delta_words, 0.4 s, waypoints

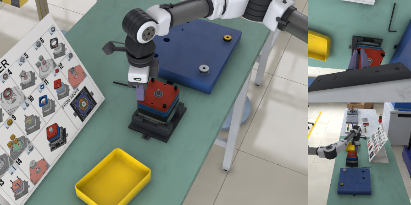R -29 906 872, 0 100 -1, 11 1 99, 8. Camera 1024, 0 73 68, 100 -1 0

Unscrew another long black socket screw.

R down 1 ccw 31 open 15
